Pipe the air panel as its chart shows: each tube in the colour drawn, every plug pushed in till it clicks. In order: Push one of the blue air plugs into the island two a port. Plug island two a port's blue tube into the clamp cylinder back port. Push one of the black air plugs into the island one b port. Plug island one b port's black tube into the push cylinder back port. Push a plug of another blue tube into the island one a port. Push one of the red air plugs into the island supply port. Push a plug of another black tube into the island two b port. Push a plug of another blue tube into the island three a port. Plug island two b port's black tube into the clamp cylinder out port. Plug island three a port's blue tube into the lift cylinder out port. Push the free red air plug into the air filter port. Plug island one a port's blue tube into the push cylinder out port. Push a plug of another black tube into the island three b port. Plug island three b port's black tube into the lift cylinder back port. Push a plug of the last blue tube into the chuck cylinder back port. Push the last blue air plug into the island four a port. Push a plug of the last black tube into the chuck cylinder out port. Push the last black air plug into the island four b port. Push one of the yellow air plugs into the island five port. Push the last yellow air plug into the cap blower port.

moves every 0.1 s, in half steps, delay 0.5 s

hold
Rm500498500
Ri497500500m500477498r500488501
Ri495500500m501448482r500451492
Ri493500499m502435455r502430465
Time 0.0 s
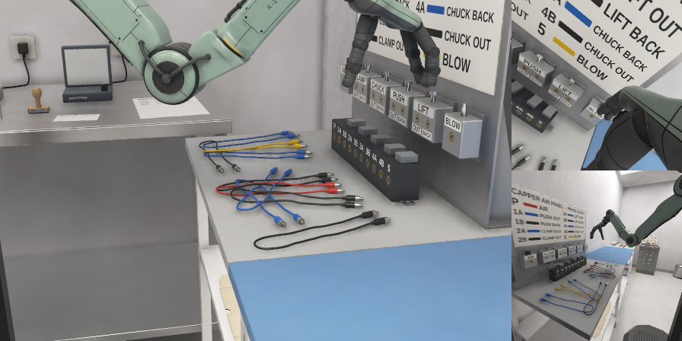C519 R561551525500600500598500518115t519487648i527625649m505626650r484626645e468549527

Rm502453450r503440438
Rm502480464r504472444
hold
Rm500498492
Ri500501500m500499494
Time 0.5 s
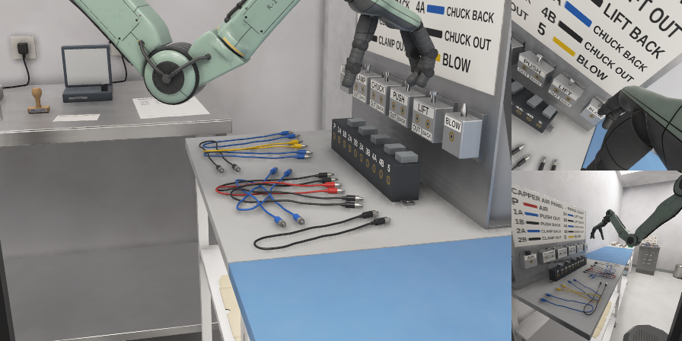C519 R561551525500600500598500518099t519487648i524624649m506586640r483592643e468549527

R478506505501508502500t500503501i500497500
R446516510505522503500t500507501i500494500
R419524517508534504500t500510501i500491500
R401528521509542505500t500511500i500490500
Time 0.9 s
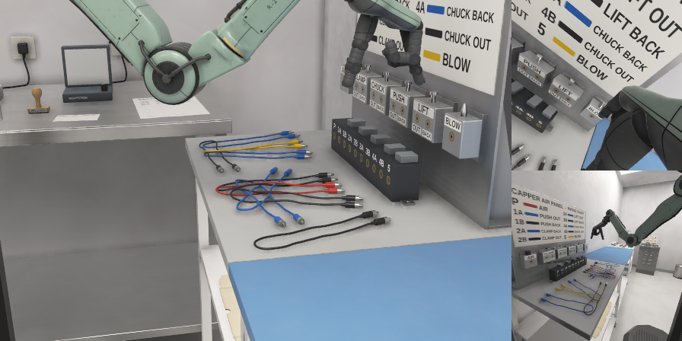C519 R561551525500600500598500518081t520487647i520621650m508553595r487549581e468549527

R392530523511544504500t500510500i500490500
R391532521511544504500t500510500i500489498
R391534521511544504500t500510500i500489492
R391534521511544504500t500510495i501490486
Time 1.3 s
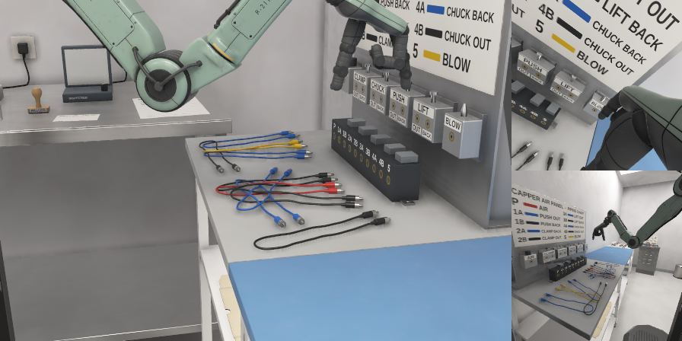C519 R554553526499600503600501507073t520492649i520616650m508552590r487549580e464552529

R398530520511542504500t501511488i502491483
R410526519510536502500t501510484i502491488
R440518512507524502500t501507487i501491495
R475510504t501507491i501490499
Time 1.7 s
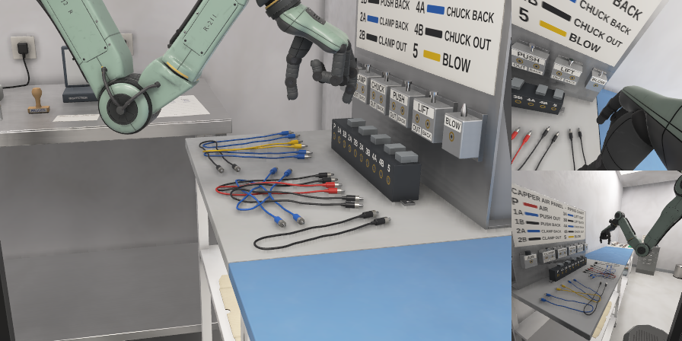C519 R530560531500599511596503474053t520505649i520601649m508552590r487549580e445564534

R497504500501502502500t501508495i501495500
Rt501510498i501495500
Rt500508499i500496500
R498498501t500504500i500496500
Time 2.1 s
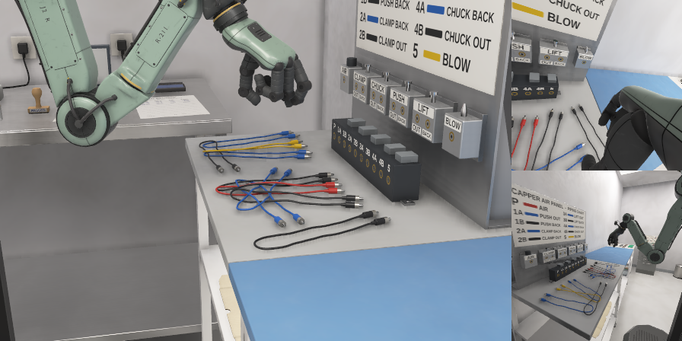C519 R510566535504598519585507447032t521519635i522588631m508552590r487549580e424571539

hold
Rt500501500
Rt500503500
Rt500503500
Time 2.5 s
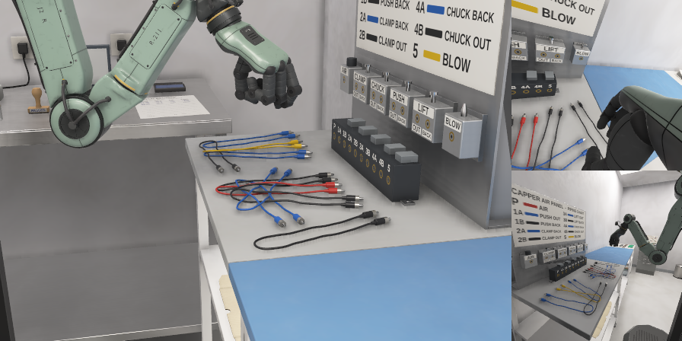C519 R508566535504598520583508445018t522529629i523580631m508552590r487549580e420572540

Rt501502499i501497499m500500499r500500499 B500500503
Ri500500499m500501500 B500500509
Rt500501500i500501500 B500500516
B500500522
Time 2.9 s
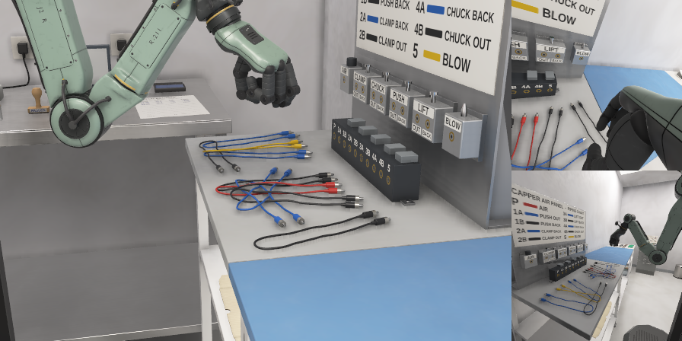C519 R508566535504598520583508445013t522532629i523577631m508552590r487549580e420572540

Rr500500501 B500500528
R500500503 B500500533
Ri500499500 B500500539
B500500544
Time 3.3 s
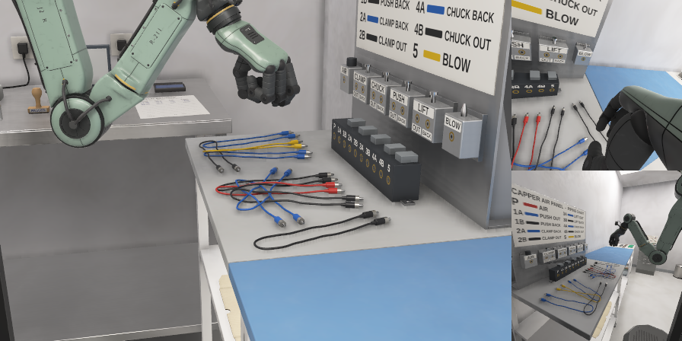C519 R508566537503598520584508447010t523535628i524576630m508552589r487549579e420572540

B500500548
B500500552
B500500557
B500500560
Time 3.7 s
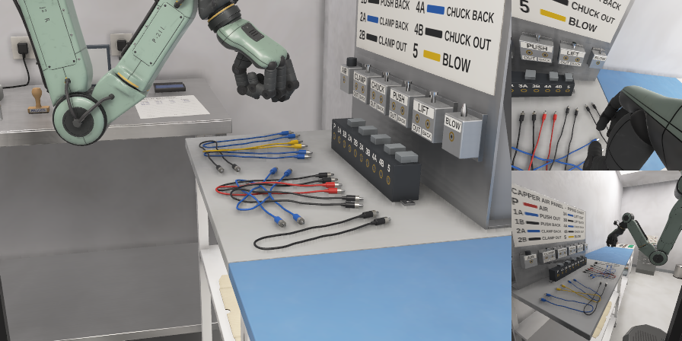C519 R508566549501598520589508455011t522536629i524578631m508553590r487549580e420572543

B500500562
B500500565
B500500567
B500500568
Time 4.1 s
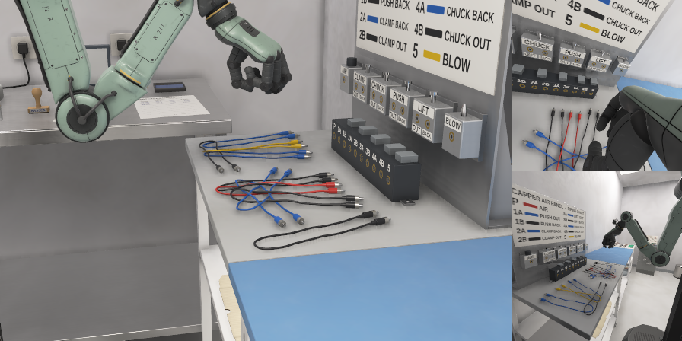C519 R504566568498598520595508469010t522536629i524577631m508553590r487549580e419572548

R498500501 B500500568
B500500568
R500500500 B500500567
B500500566
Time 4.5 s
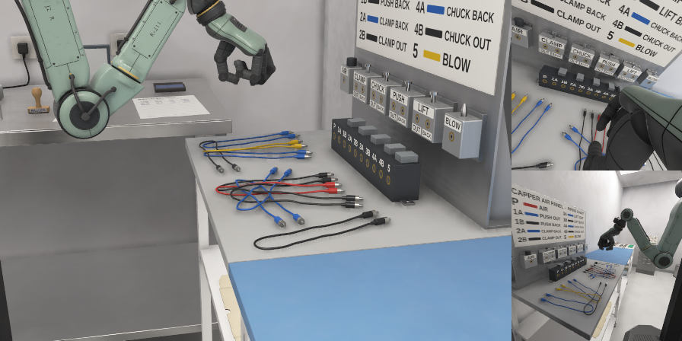C519 R496566591494598519599508488010t522536629i524577631m508553590r487549580e416572555

B500500564
B500500562
B500500559
B500500556
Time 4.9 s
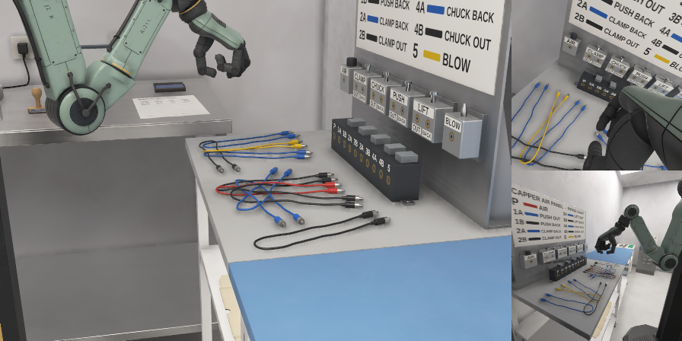C519 R482566614491598517599508509010t522536629i524577631m508553590r487549580e411572561

B500500552
B500500548
B500500543
R502500499 B500500537
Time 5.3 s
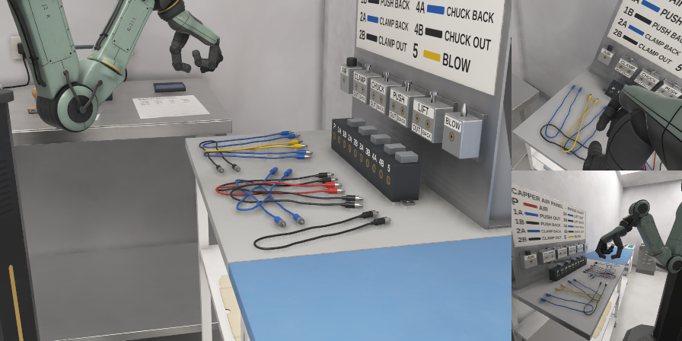C519 R465566631487598515596508528010t522536629i524577631m508553590r487549580e406572566

B500500532
B500500527
B500500521
B500500514
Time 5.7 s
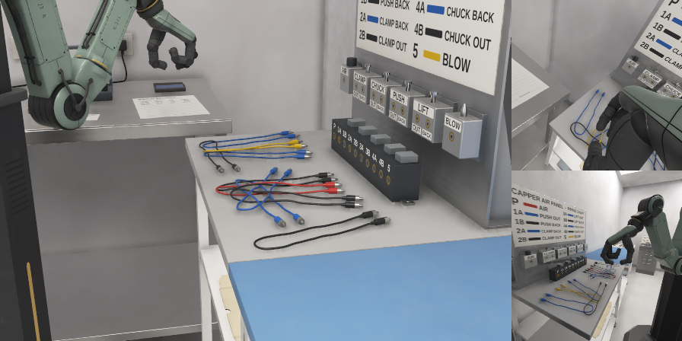C519 R449566643485598513590508543010t522536629i524577631m508553590r487549580e401572570

R502500499 B500500508
B502500503
B512500500
B526500499
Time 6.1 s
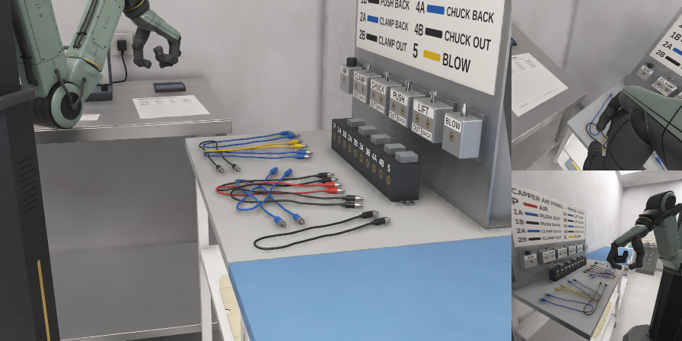C519 R439566649484598512586508551010t522536629i524577631m508553590r487549580e397572571

B538500500
B545500500
B547500500
B542500500
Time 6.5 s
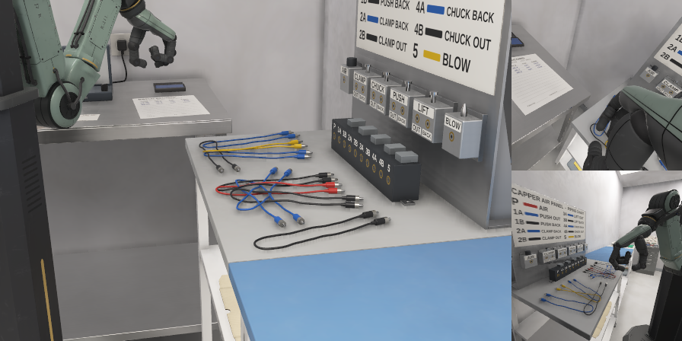C519 R437566650484598511584508553010t522536629i524577631m508553590r487549580e396572572

B532500500
B518500500
B506500499
B500500495
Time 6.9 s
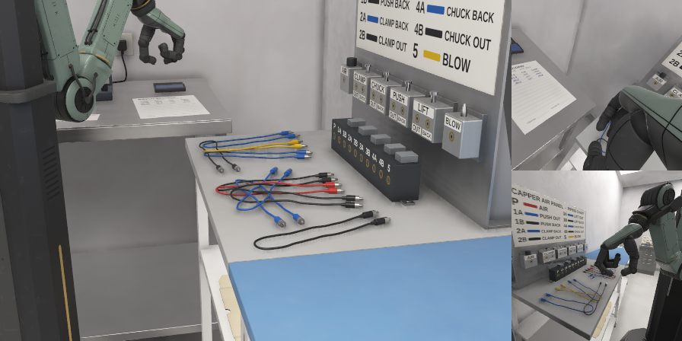C519 R441567667484598511584508553010t522536629i524577631m508553590r487549580e400572586

B499500489
B500500482
B500500476
B500500470
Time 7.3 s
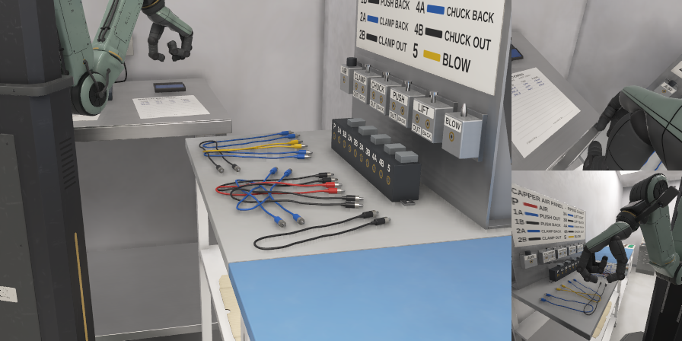C519 R444567679484598511584508553010t522536629i524577631m508553590r487549580e403572600

R502500499 B500500465
B500500460
B500500455
B500500450
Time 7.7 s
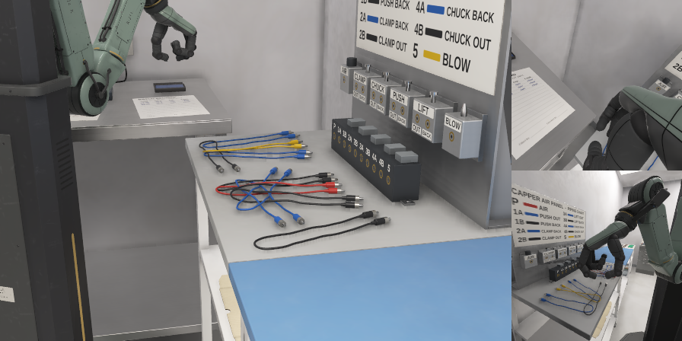C519 R448566676484598512587508550010t522536629i524577631m508553590r487549580e404572600

B500500446
R502498499 B500500443
R500498497 B500500439
B500500436
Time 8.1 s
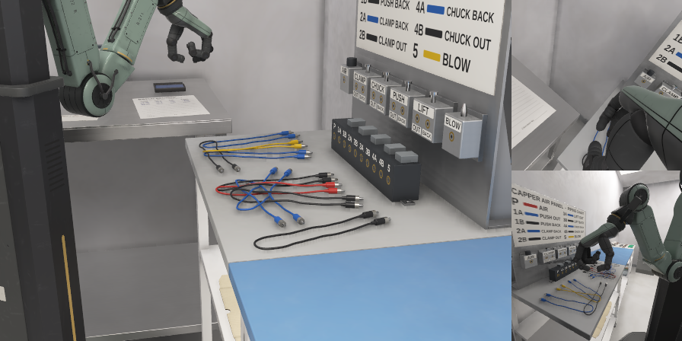C519 R461566669486598514592508539010t522536629i524577631m508553590r487549580e408572598

B500500434
B500500434
B500500433
B500500432
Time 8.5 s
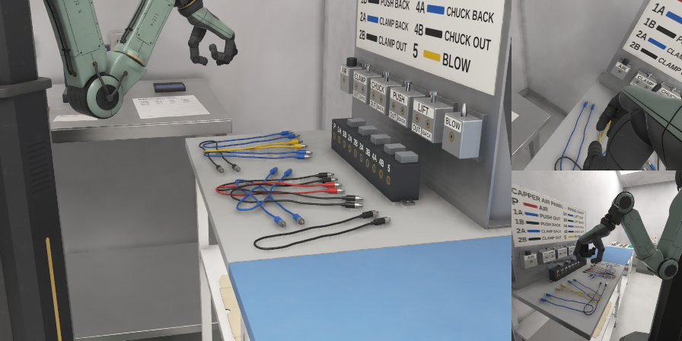C519 R477566655488598516597508523010t522536629i524577631m508553590r487549580e413572595

B500500432
B500500432
B500500434
B500500436
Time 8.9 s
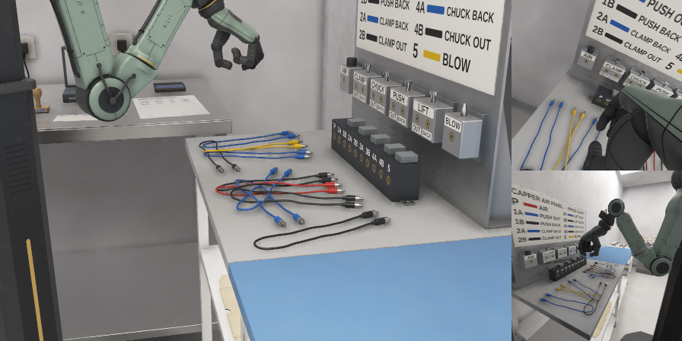C519 R494566636492598518600508503010t522536629i524577631m508553590r487549580e419572590

R500500500 B500500438
B500500442
B500500445
B500500449
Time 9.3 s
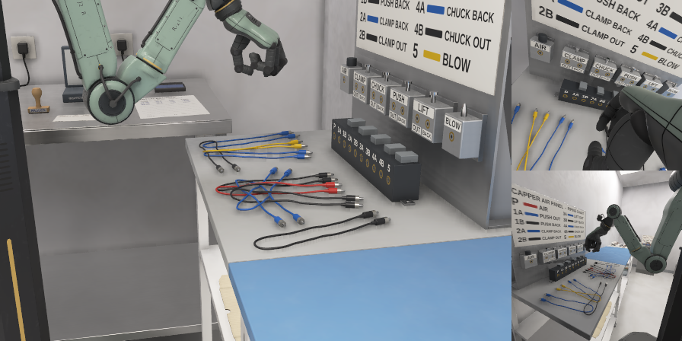C519 R506566613495598519598508482010t522536629i524577631m508553590r487549580e423572583

B500500453
B500500458
B500500463
R500500503 B500500469
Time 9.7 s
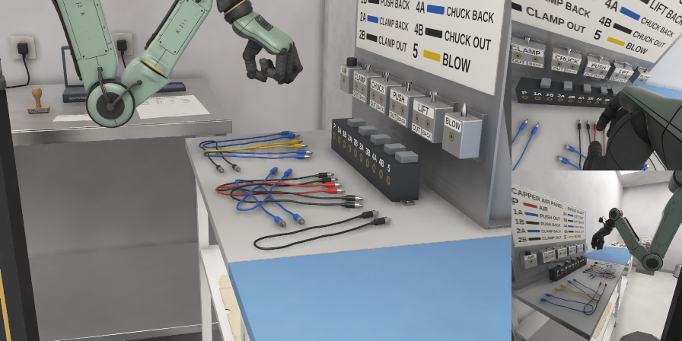C519 R513566590499598520593508464010t522536629i524577631m508553590r487549580e426572577

B500500475
B500500480
B500500486
B500500493
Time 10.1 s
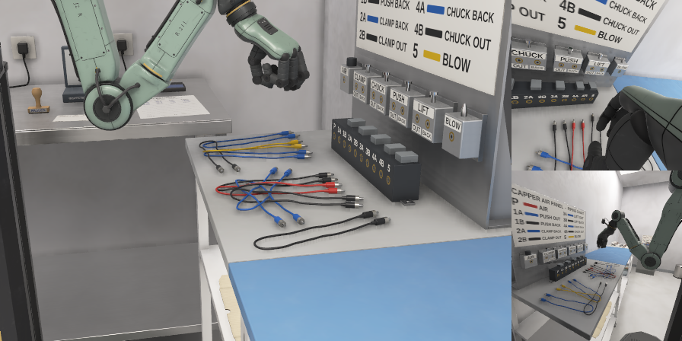C519 R515566573502598520587508452010t522536629i524577631m508553590r487549580e427572571

hold
hold
R505526516500492500500
R512554534500482500500
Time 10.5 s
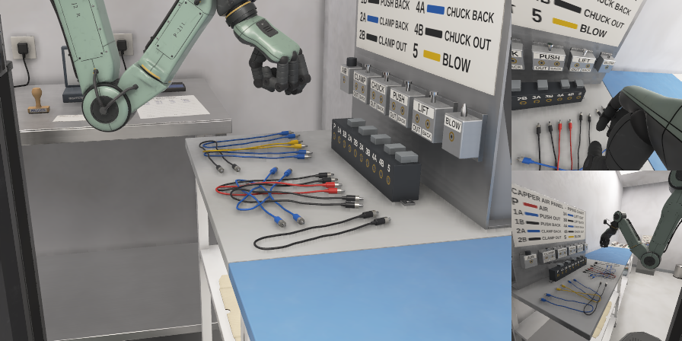C519 R516566564503598520583508445010t522536629i524577631m508553590r487549580e428572568

R515570541500468500500
R517572543499454498500
R517570540499442498500
R516564539500434497500
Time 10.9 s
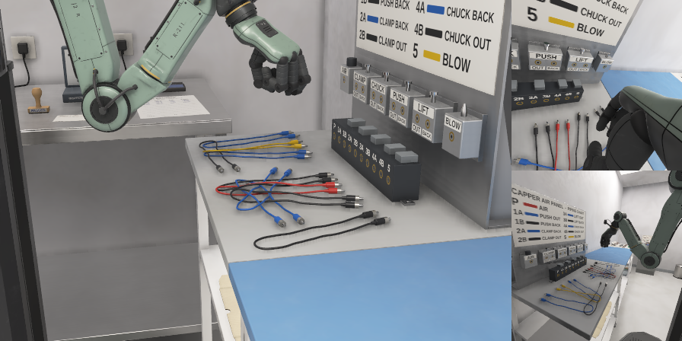C519 R516567563504598520583508445010t522536629i524577631m508553590r487549580e428572568

R516564539500436497500
R516568539500446497500
R516570539502466499500
R511568540502482499500
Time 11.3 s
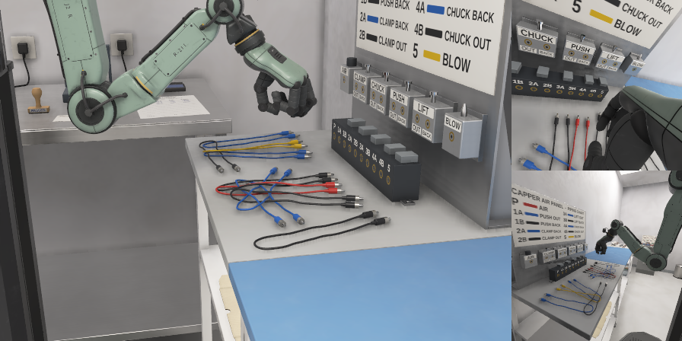C519 R519582573497598519595508471010t522536629i524577631m508553590r487549580e420573569

R506558533
R502542524500498497500
R500522513
R501506504502500499500
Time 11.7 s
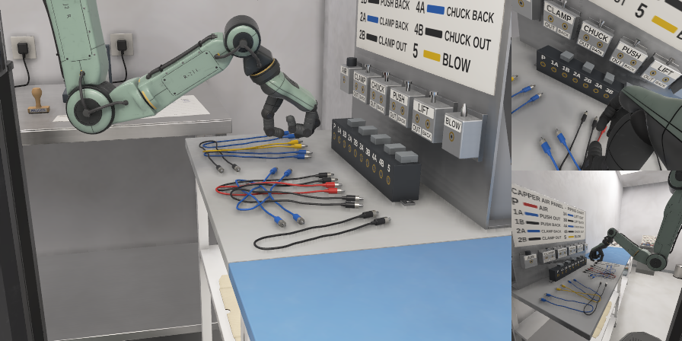C519 R522597581490598515599508514010t522536629i524577631m508553590r487549580e420573568

hold
hold
R497516513t500498500i500502500
R493532526500502500500
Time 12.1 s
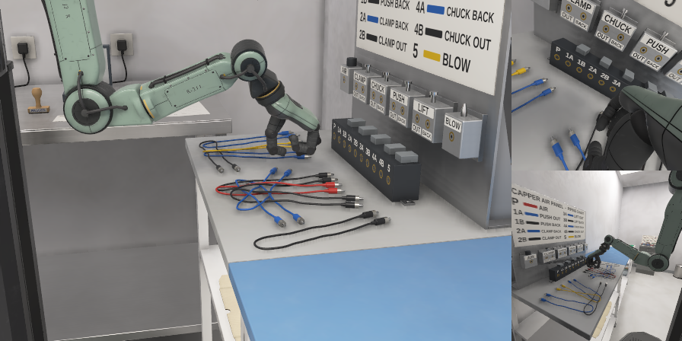C519 R523608588490598515598507520010t522536629i524577631m508553590r487549580e418573569

R494540531500504500500
R494540528t500499500
R495536517
R499528506
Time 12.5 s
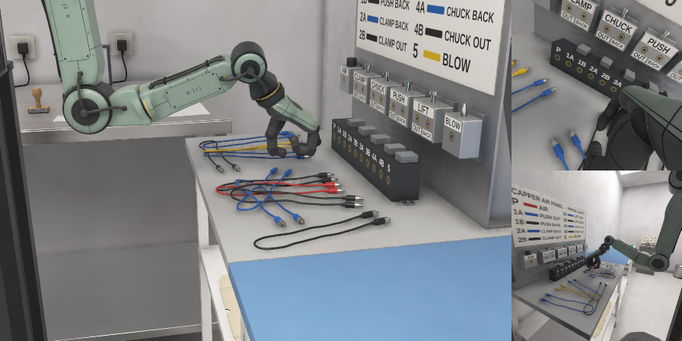C519 R524608588490598516598507520010t522536629i524577631m508553590r487549580e417573569

R500516500
hold
hold
hold
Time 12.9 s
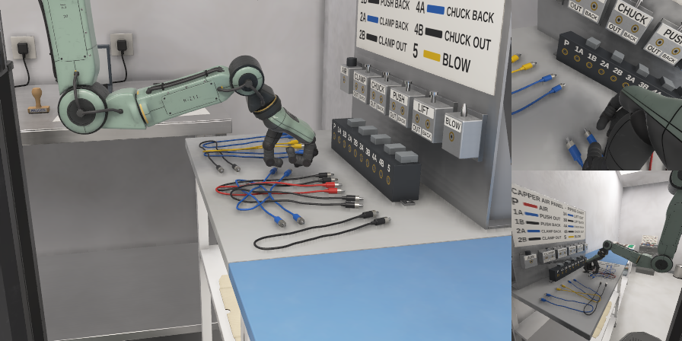C519 R522617594490598516598507518013t522534629i524579631m508553590r487549580e415573569

R500502500
R500504500
R500506500
R500508500
R500508500
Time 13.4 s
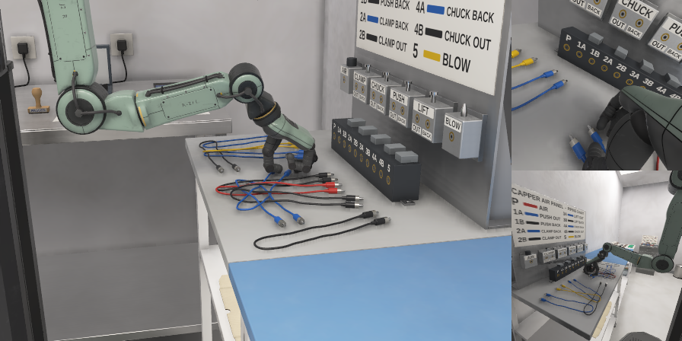C519 R522620594490598516598507518013t522534629i524579631m508553590r487549580e414573569

R500508500
R500508500i499501500
R499510498
R500500500500500500500i499502501
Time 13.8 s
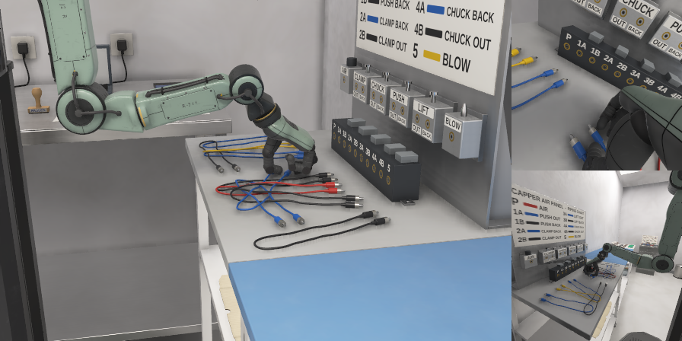C519 R522621594490598516598507518013t522534629i524579631m508553590r487549580e414573569

hold
Ri499502502
hold
hold
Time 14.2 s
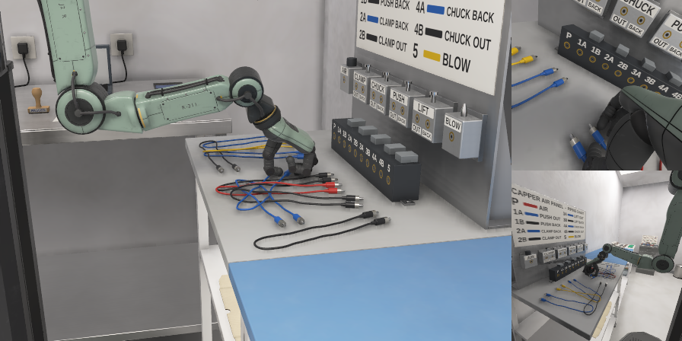C519 R522622594491598516598506518013t522533629i524578629m508553590r487549580e413573569

hold
hold
R499504498
Rt500501500i500500501
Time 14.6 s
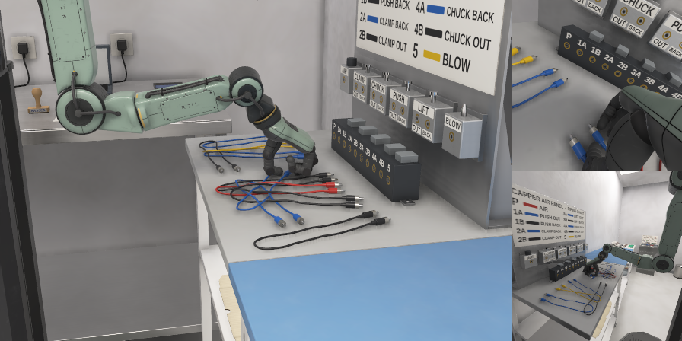C519 R522622594491598516598506518013t522533629i523579630m508553590r487549580e413573569

Rt500504500i500496500
Rt500505500i501495500
Ri501495500
R498504501i500495500
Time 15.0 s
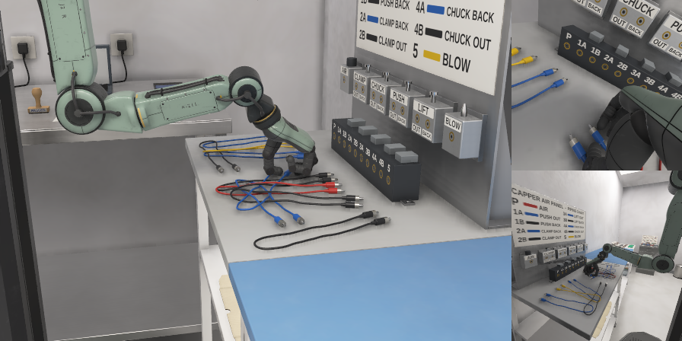C519 R522622594491598516598506518013t522533629i523579631m508553590r487549580e413573569

Ri500495500
Rt500497500
Ri500496501
Ri500496501
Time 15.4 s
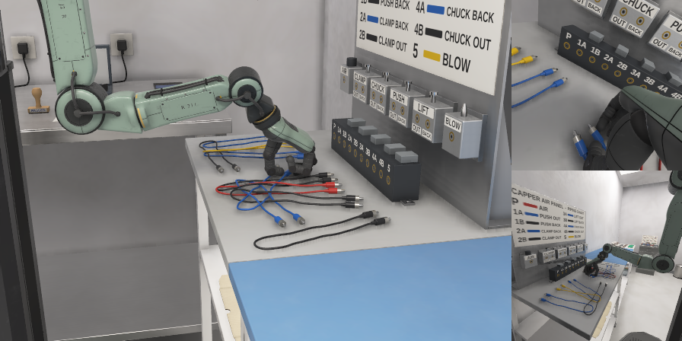C519 R522622594491598516598506518008t522537629i524575630m508553590r487549580e413573569

Ri500496501
Ri500495501
Ri500495500
Ri501495500
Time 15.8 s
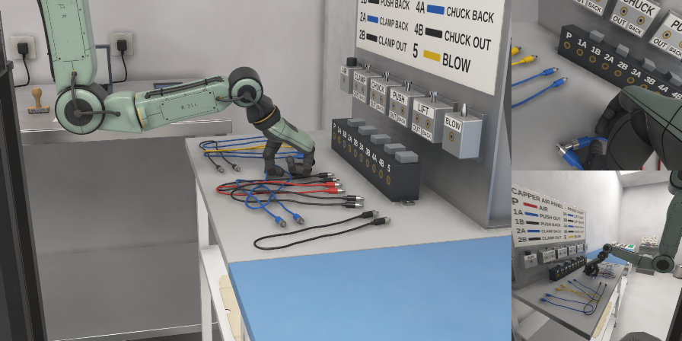C519 R522622594491598516598506518006t522537629i524570630m508553590r487549580e413573569

R500504500i501495499
Rt500503499i500499499r500500499
Rt500506498i500497498m500500497r500500497
R500504500t501509497i501495497m500500496r500500496
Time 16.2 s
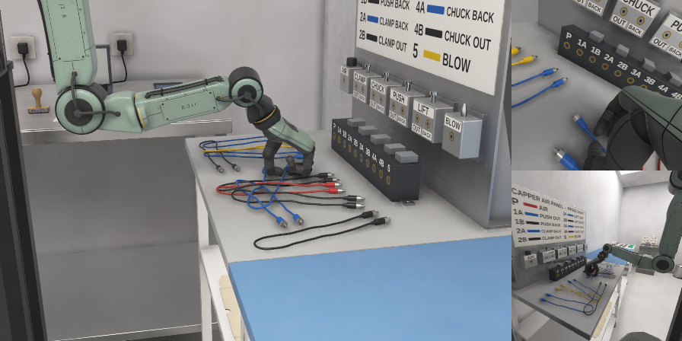C519 R522622594491598516598506518004t522535629i525564631m508553589r487549580e413573569

Rr500500496
Rt501507499i501495498m500500496r500500496
R500504500m500500496r500500497
Rt501507498i501495497m500500496r500500497
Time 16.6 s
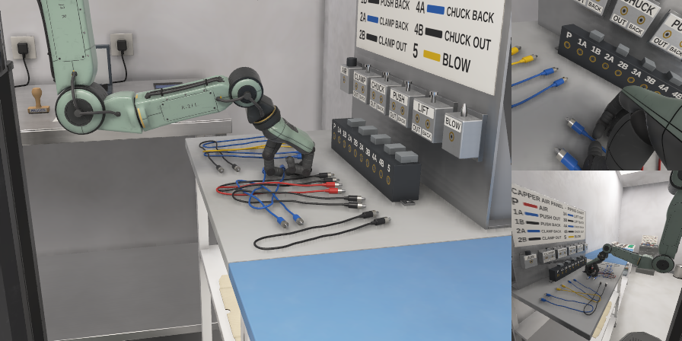C519 R522622594491598516598506518001t522537628i526560630m508553589r487549580e413573569

Rm500500496r500501497
Rm500500496r500501497
Rt500507498r500501497
Rm500500497r500501497
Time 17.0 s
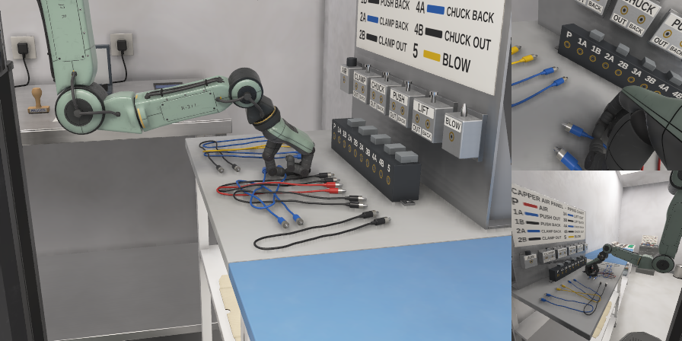C519 R522622594491598516598506518000t523540627i526558629m508553584r487549574e413573569

Rm500501497
Rr499501498
Rr499501499
hold
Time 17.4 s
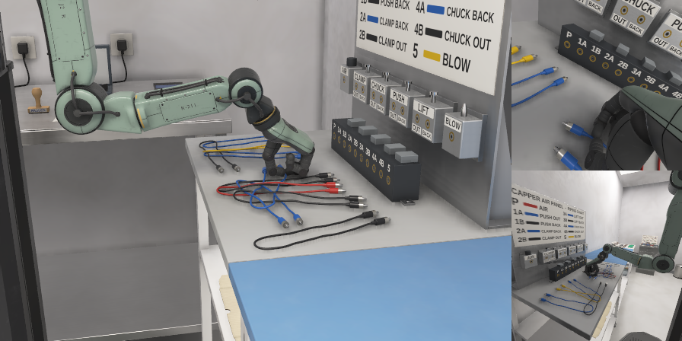C519 R522622594491598516598506518000t523541627i527558629m508553579r487550571e413573569

R500500500
hold
hold
hold
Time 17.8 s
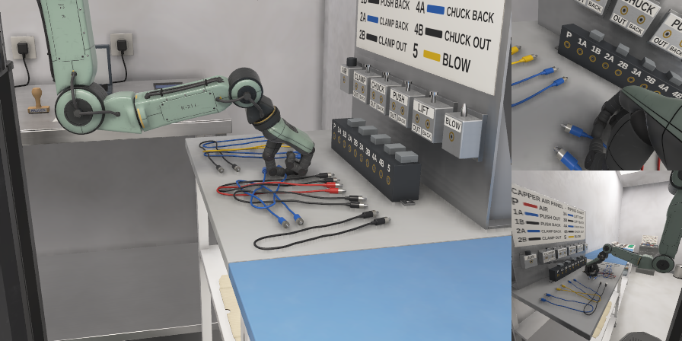C519 R522622594491598516598506518000t523541627i527558629m508554576r486551568e413573569

hold
Rt500503499i499501499m500499504r500499503
Rt500497501i498512501m500499507r500499506
Rt500494501i497518502m500498510r501496509
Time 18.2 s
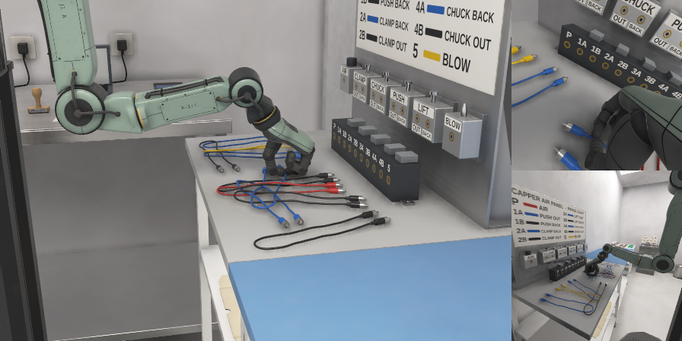C519 R522622594491598516598506518000t523541628i527558629m508554576r486551567e413573569

Rt500493501i497517501m500499509r501497508
Rt499494501i497513501m500500507r500499506
Rt499498500i497509501
Rr500501502
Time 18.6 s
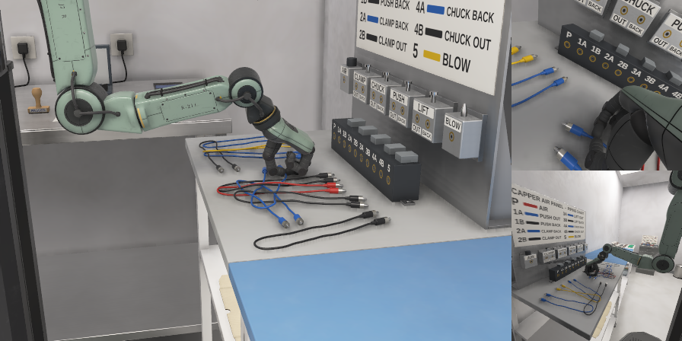C519 R522622594491598516598506518000t523542628i527560629m508553578r486551569e413573569

Rt500501499i499502501
Rt501503499i500497500m500500498r500500499
Rt501506498i501494499m500499496r500500496
Rt501506498i501494499
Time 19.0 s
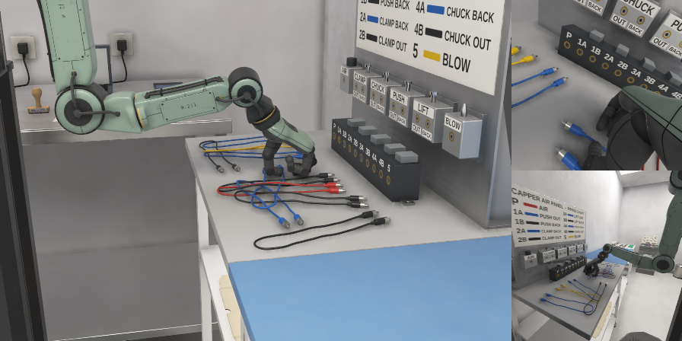C519 R522622594491598516598506518011t522535629i524577629m508552589r487548579e413573569

Rm500500496r500500496
Rt499496502i499503503m500500503r500500503
Ri499505503m500500503r500500504
Ri499506503
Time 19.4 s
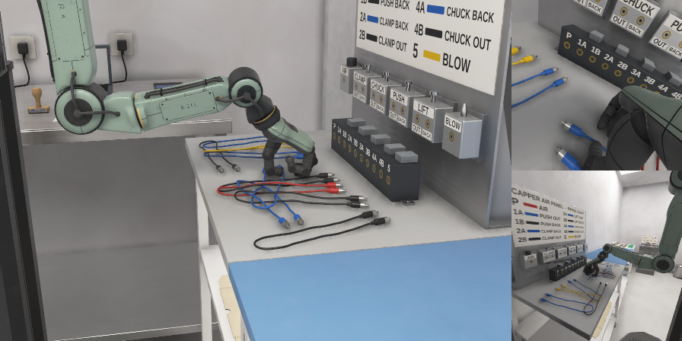C519 R522622594491598516598506518010t522536628i523578629m508552588r487548579e413573569

Rt500498501m500501502
R500498500i499505502
R501486502i499505503
R501472502498502501500i499503502
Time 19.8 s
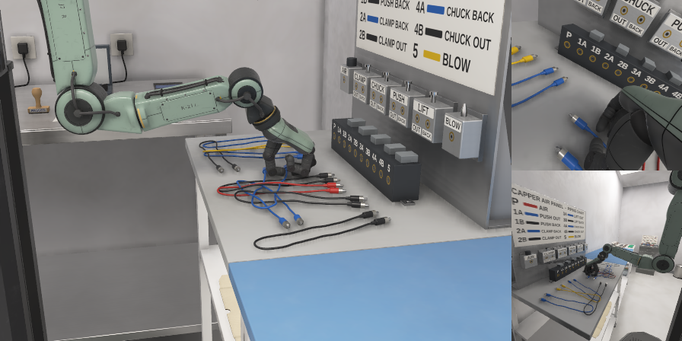C519 R522622594491598516598506518005t522539627i524574629m508552587r487548577e413573569

R501456502500504500500i500499500
R497450500500510500500i500497499
R493454501499526498500i500497498
R488464504499544498500i500498499
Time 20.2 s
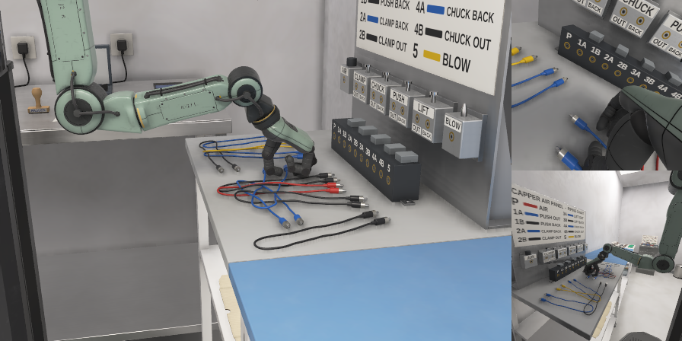C519 R522621594491598516598506518011t522536629i523579631m508552589r487548579e413573569

R485478507497554497500i500499499
R486490508496554498500
R490502510497542500500
R499512511499526498500
